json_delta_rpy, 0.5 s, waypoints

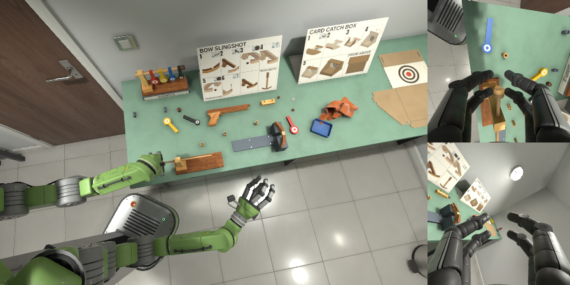R 520 -565 1159, 97 -22 11, -20 -42 88, 30, tips 18 -23 147, 18 23 146, -18 23 146, -18 -23 147. L 426 -116 1005, 20 17 -97, 80 55 26, 18, tips 19 17 147, 18 -17 146, -18 -18 147, -18 19 147. Base. Camera 344 -430 2052, 26 12 -96, 42 -91 0

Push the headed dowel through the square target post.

{"right": {"position": {"x": 0.3, "y": -0.3, "z": -0.3}, "index": {"index_x": 0.0, "index_y": 0.1, "index_z": 0.3}, "middle": {"middle_x": 0.0, "middle_y": 0.1, "middle_z": 0.3}, "ring": {"ring_x": 0.0, "ring_y": -0.2, "ring_z": 0.2}}, "left": {"position": {"x": 29.2, "y": -42.1, "z": -0.1}, "rotation": {"roll": -0.4, "pitch": -0.3, "yaw": -0.1}, "grip": 0.15, "thumb": {"thumb_x": 0.0, "thumb_y": 0.2, "thumb_z": 0.0}, "index": {"index_x": 0.0, "index_y": -0.3, "index_z": 0.1}, "middle": {"middle_x": 0.0, "middle_y": 1.7, "middle_z": -0.1}, "ring": {"ring_x": 0.0, "ring_y": -2.3, "ring_z": -0.6}}, "base": {"forward": -0.2, "left": 0.0, "turn_left": 0.0}}
